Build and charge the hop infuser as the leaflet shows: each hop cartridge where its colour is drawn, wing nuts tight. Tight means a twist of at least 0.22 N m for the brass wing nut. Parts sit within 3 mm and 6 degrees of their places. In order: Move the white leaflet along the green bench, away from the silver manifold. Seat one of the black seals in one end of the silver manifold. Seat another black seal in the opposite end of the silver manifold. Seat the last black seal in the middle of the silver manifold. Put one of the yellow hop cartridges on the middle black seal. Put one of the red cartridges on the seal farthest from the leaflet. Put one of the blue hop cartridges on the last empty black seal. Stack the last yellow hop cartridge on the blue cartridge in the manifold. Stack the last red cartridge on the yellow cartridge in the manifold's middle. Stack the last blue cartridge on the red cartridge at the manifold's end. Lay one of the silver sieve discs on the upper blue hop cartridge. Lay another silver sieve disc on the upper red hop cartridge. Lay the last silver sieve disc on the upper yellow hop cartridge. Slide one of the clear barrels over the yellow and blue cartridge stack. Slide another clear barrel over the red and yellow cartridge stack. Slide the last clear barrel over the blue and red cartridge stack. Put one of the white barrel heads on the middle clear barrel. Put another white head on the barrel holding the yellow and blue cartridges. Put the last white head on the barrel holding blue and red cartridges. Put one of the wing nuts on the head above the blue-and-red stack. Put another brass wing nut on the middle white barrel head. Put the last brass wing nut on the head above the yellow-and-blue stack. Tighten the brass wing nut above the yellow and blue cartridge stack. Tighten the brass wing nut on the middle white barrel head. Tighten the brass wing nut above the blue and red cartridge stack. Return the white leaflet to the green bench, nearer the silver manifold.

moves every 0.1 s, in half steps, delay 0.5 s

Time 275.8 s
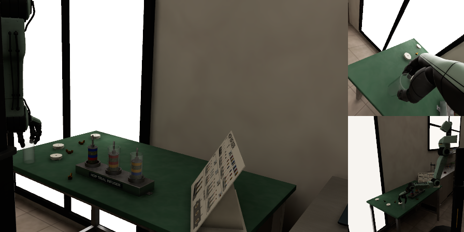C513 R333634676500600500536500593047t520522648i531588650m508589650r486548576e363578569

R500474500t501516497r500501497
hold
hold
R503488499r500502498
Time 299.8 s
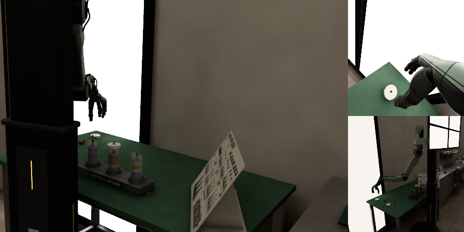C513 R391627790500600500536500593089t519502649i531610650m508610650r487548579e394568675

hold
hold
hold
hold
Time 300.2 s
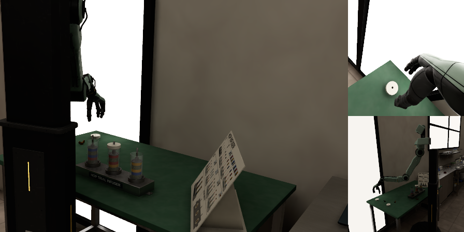C513 R389626786500600501536499593089t519502649i531610650m508610650r487548579e392568671

hold
hold
R501510503
R498522503
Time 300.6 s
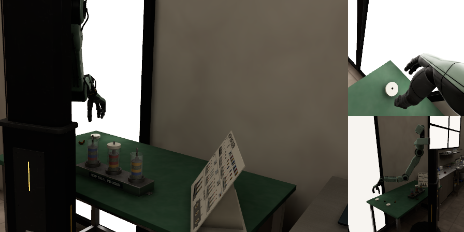C513 R390626787500600500536500593089t519502649i531610650m508610650r487548579e392568671

R500540504
R500558507
R502566508
R501564506
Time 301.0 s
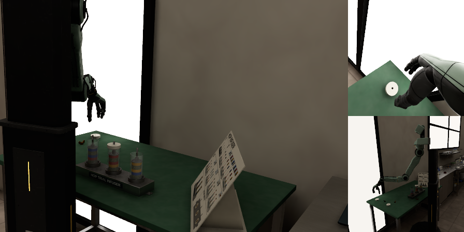C513 R390627787500600500536500593089t519502649i531610650m508610650r487548579e392568671

R502548501
R500528500
R499512497
hold
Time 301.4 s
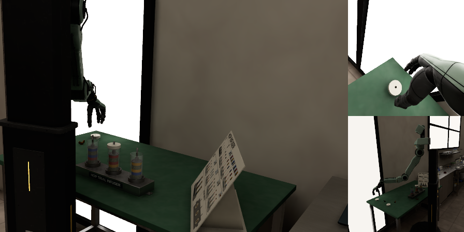C513 R390639788500600500536500593089t519502649i531610650m508610650r487548579e392566675

R500500500
hold
hold
hold
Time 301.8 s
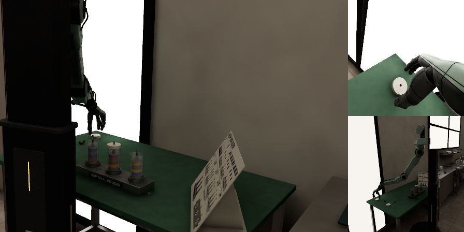C513 R390646789500600500536500593089t519502649i531610650m508610650r487548579e392565677

R502512501t500503500i500498500m500497500
R502524501t500506500i500494500m500493500
R502528501t500509500i500491500m500490500
R500526500500502500500t500511500i500490500m500489500
R500520500t500511500i500490500m500489500
R500512500t500510500i500489500m500489500
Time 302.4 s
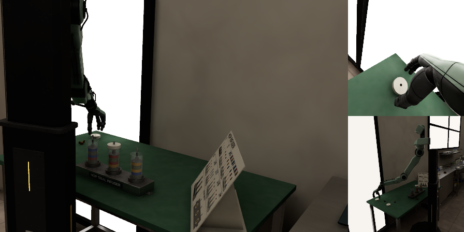C513 R390647789500600500536500593089t519502649i531610650m508610650r487548579e392565677

R500504500t500509500i500489500m500489500
Rt500509500i500495500m500494500
Rt500497500m500500499
Rt501504499i500497499m500497498
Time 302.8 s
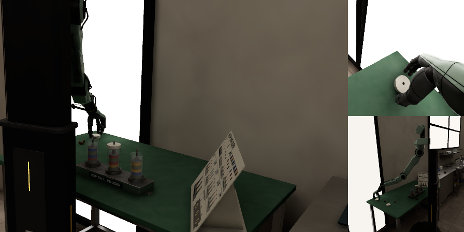C513 R390652789500600500537500593071t519511649i531601650m508600650r487548579e392562680

Rt501510498i499494499m500493498r500500497
Rt501516497i499493498m500492498r500500496
R500492500t501515498i499493499
R500480500t501516498i500492499m500491498r500500497
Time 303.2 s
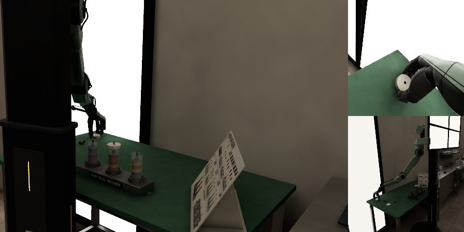C513 R390654789500600500537500593052t519519649i531590650m508589651r487548579e391562681

R500464500r500500497
R500452500r500500497
R500450500i499492499r500501497
R500458500r500501497
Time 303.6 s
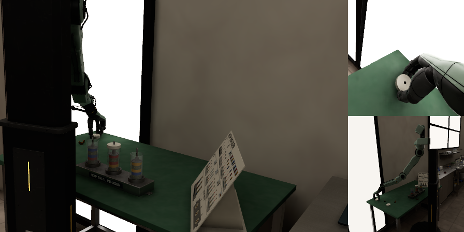C513 R390654789500600500537500593050t520519648i531589650m508589650r487548576e392562680

R501478498
R500492500r500501497
hold
hold
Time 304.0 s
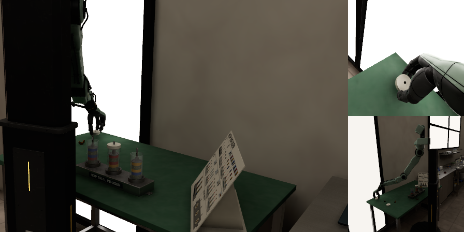C513 R390647789500600500537500593050t520519648i531588650m509588650r487548573e392564677

R503490499r500502499
R509476494
R526466481
R547460468
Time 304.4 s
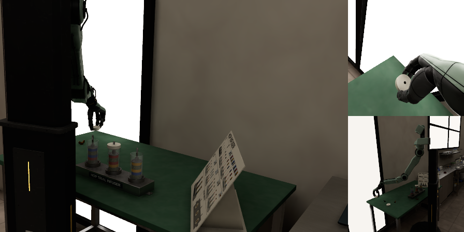C513 R390641789500600500537500593050t520519648i531588650m509588650r487549570e392566675

R566464457
R576470451
R575480450
R566486457
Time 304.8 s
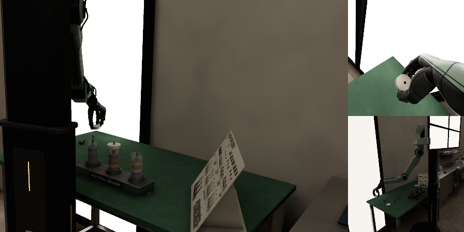C513 R390638788500600500537500593050t520519649i531588650m509588650r487551568e392566674

R547494468
R528496482
R513498491
R504500498
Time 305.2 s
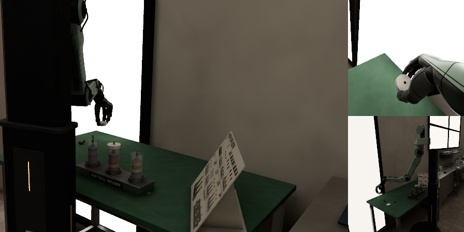C513 R404631779500600500537500593050t520519649i531588650m509588650r487552568e398572663

hold
hold
B499500500
B493500500
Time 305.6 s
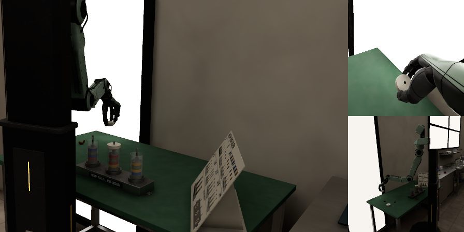C513 R414628772500600500537500593050t520519649i531588650m509588650r487552568e401575657

B483500500
B471500500
B461500500
B453500500
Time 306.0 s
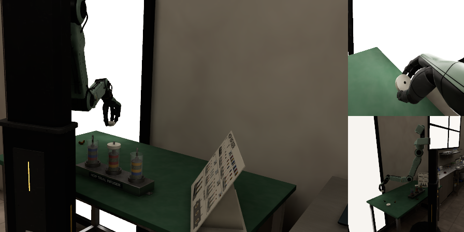C513 R415628772500600500537500593050t520519649i531588650m509588650r487552568e401575656

B447500500
B445500500
B447500500
B451500500
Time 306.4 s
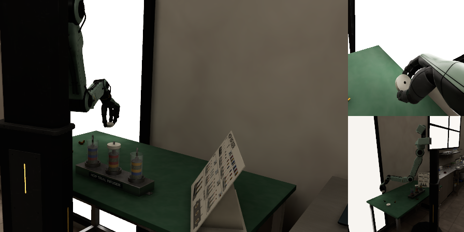C513 R413629766500600499537501593050t520519649i531588650m509588650r487552568e399575650

B458500501
B468500501
B479500500
B491500500
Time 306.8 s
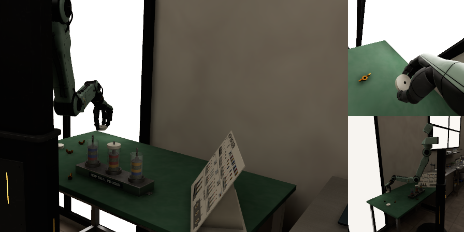C513 R406628743500600500537500593050t520519649i531588650m509588650r487552568e393575628

hold
hold
hold
hold
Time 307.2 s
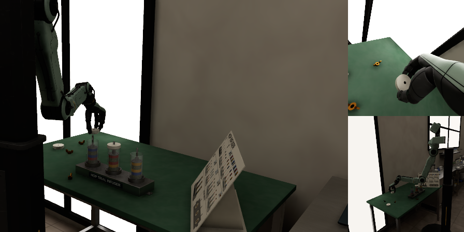C513 R401628725500600500537500593050t520519649i531588650m509588650r487552568e387575610

hold
hold
hold
R505490496
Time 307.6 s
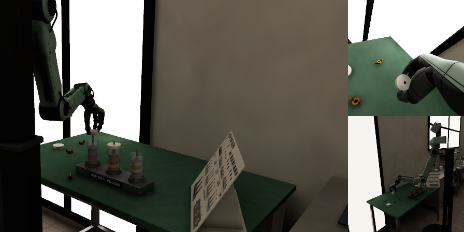C513 R400629724500600500537500593050t520519649i531588650m509588650r487552568e387575608

R510474485
R524462463
R538458441
R549460424
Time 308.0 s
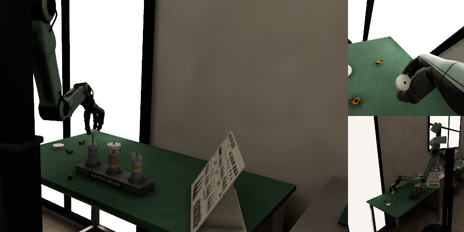C513 R400628723500600500537500593050t520519649i531588650m509588650r487552568e387575608

R555464414
R557468411
R557472411498500499500
R557476411
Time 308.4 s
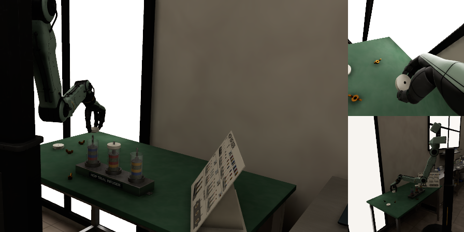C513 R404622718500600500537500593050t520519649i531588650m509588650r487552568e388578601

R558478409t500516498m499493499
R559478407
R558480409
R558482409
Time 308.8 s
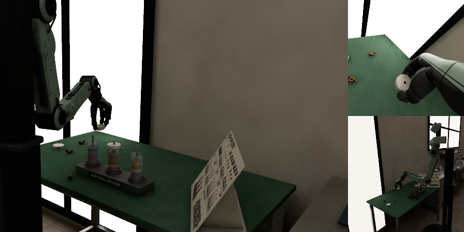C513 R416614699500600501537499593050t520519649i531588650m509588650r487552568e388581587

R559482407
R559484407
R559486407
R560488410497500498500
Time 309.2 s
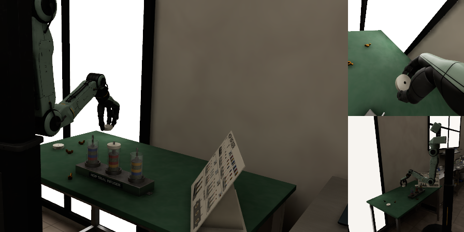C513 R427610681500600501537499593050t519519648i531588650m508588650r487552568e387582577

R557490411
R556490412
R557492411
R557494411
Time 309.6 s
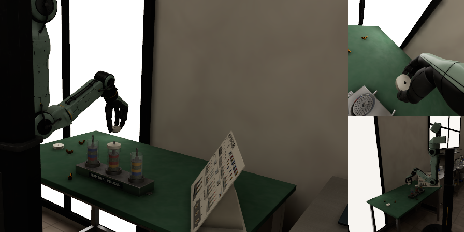C513 R440606661500600501537499593050t519519648i531588650m508588650r487552568e383582569

R559496412
R556502417
R550508423
R536514444
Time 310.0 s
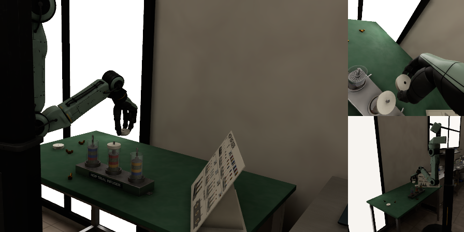C513 R452603641501600501537499593050t519519649i531588650m508588650r487552568e380582568

R518520471
R506516490
hold
hold
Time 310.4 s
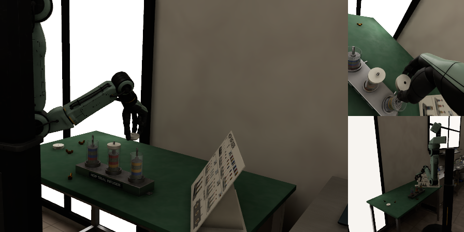C513 R464603622501600501537499593050t519519649i531588650m508588650r487552568e383582570

hold
R501500498m500492498
hold
R500500500
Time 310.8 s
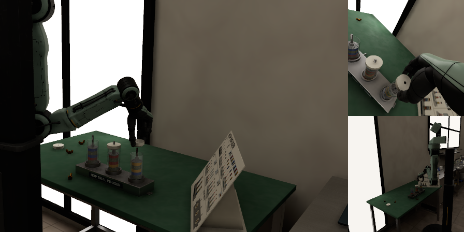C513 R469606614501600500537499593050t519519648i531588650m508588650r487552568e384582571

hold
hold
R500502500501500498500
R499506502
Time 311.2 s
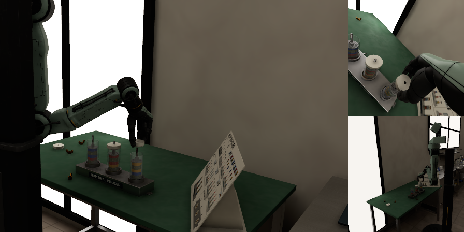C513 R469606614501600500537500593050t519519649i531588650m508588650r487552568e384582571

R497512501499500497500
R498518499
R500524500
R502528501
R500528500
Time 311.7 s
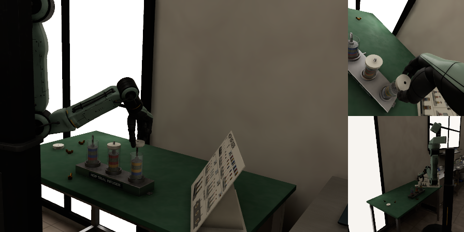C513 R470607614502600500537499593050t519519649i531588650m508588650r487552568e384582571

R498524499
R498518499
R500512500
R502506501
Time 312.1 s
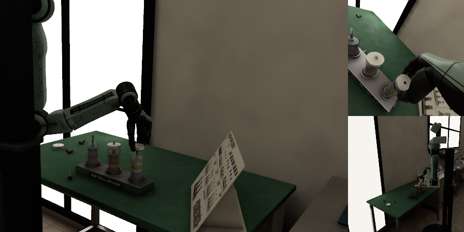C513 R469611614503600500537499593050t519519649i531588650m508588650r487552568e382582570

hold
hold
Rt501510499i499495499m500495499
Rt500502500i500499500m500499500
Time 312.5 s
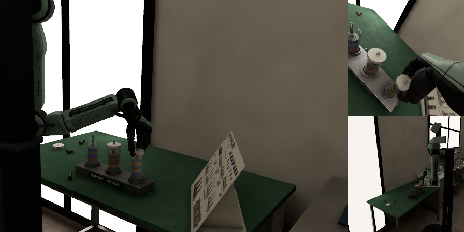C513 R469616614503600500537499593050t519519649i531588650m508588650r487552568e380582570

R500500500t500499500i500501500m500501500
R500498500
R500488500i500501500m500501500
R496472502t500499500i500501500m500501500
R486456515500498500500t500496500i500504500m500504500
R472446529500494500500t500493500i500509500m500509500r500498504
R452454550502492501500t500492500i500511500m500511499r500499506
R435468565501492503500t501491500i500511500m500511499r500499506
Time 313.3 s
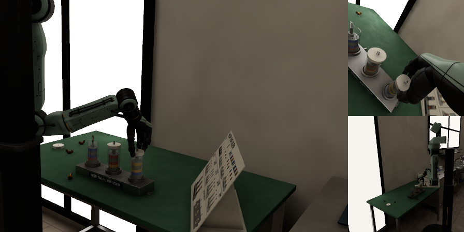C513 R469616614503600500537499593053t519517649i531590650m508590651r487552568e380582570

R425480573499492502500t501490500i500510499m500511499r500499507
R424488575502490501500t501492500i500508500m500509500
R424494575502490501500t500496500r500499505
R425498576502490501500m500502500
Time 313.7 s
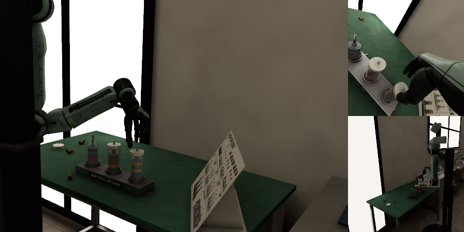C513 R465606619504600500534499594065t519513649i531596650m508596651r487550570e381582570

R425502576503492502500
R424504575503492502500
R424506575503490502500
R425508576502490501500
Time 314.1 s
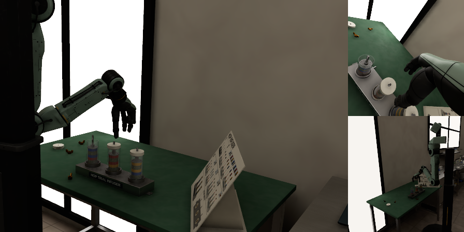C513 R449602635503600499528500596088t520502649i531609650m508609650r487549578e376582567

R425512576502492501500
R425514576502492504500
R425514576502490504500
R425516576502490501500
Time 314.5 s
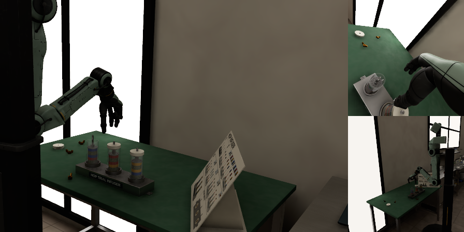C513 R432602651503600499522500598089t519502649i531610650m508610650r487549580e377582563

R426518574502490501500
R426520574503490502500
R426522574503492502500
R426522574502492501500
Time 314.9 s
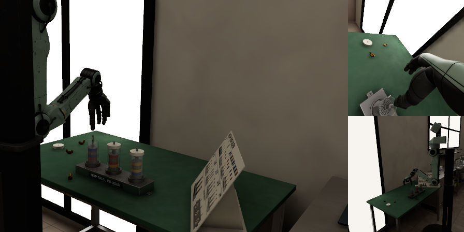C513 R413605670502600499514500599089t519502649i531610650m508610650r487549580e382582567

R426524574502490501500
R426528574501490503500
R426532574501492503500
R429532573503492502500
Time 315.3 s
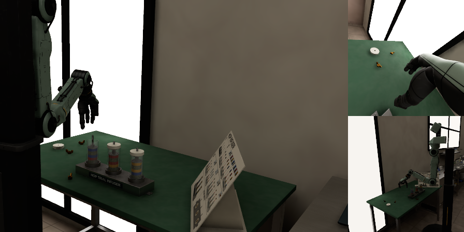C513 R399609684502600500508500600089t519502649i531610650m508610650r487549580e385582574

R430534572503492502500
R431538570502490501500
R431544570502490501500
R434548567502492501500
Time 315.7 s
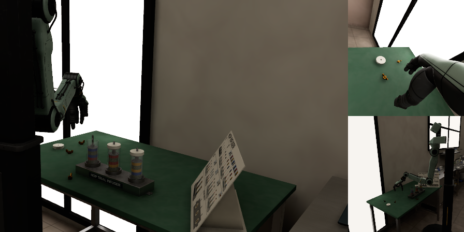C513 R383615700501600499501501600089t519502649i531610650m508610650r487549580e385581586

R438556563502492501500
R444562557503492502500
R458568544503492502500
R471572531503492502500
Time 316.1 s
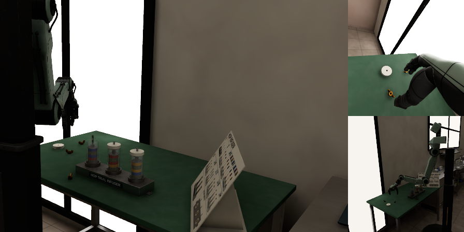C513 R365624718501600499494501600089t519502649i531610650m508610650r487549580e381577604

R485560516
R497538505
R501518498
R501506498
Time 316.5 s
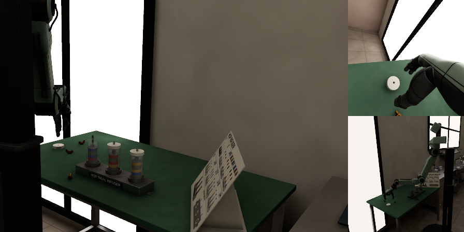C513 R354635729500600499488501599089t519502649i531610650m508610650r487549580e377572614

hold
hold
R502500501
hold
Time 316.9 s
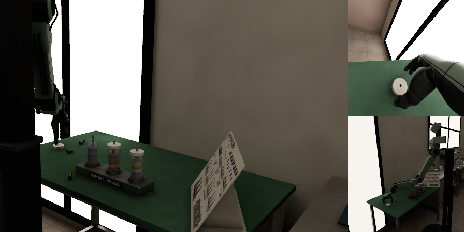C513 R351646732500600500485500599089t519502649i531610650m508610650r487549580e375569621

hold
R501510498t500502500m500499500
R501522498498500499500t500505500i500497500m500495500
R500528500t500508500i500493500m500492500
R499528502t500510500i500490500m500489500
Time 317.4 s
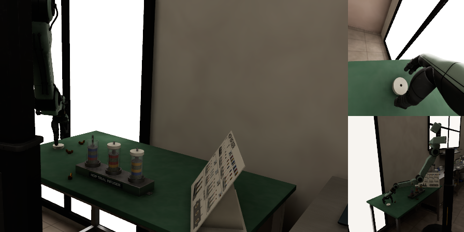C513 R351647732500600500485500599089t519502649i531610650m508610650r487549580e375569621

R500522500t500511500i500490500m500489500
R500510500t500511500i500490500m500489500
R501504498t500510500i500489500m500489500
Rt500509500i500489500m500490500
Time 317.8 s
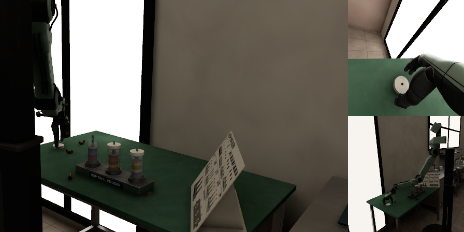C513 R351650732500600500485500599084t520505649i531608650m508607650r487549580e375569621

Rt500504500i500494500m500499500
Rt500499500i500499500m500499500
Rt500506499i499497499m500497499r500500499
R500498500t501512498i499494498m500493498r500500496
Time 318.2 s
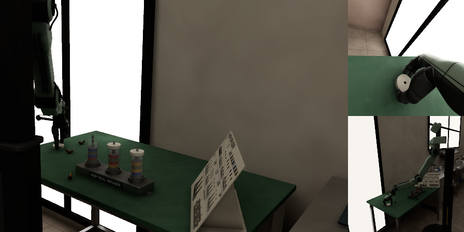C513 R351654732500600499485501599058t520518649i531595650m508593650r487549580e375567624

R500492500t501516498i499493499m500492498
R500480500i499493499r500500496
R500464500t501516498i499491499m500491498r500500497
R500452500r500500497
R500452500r500500497
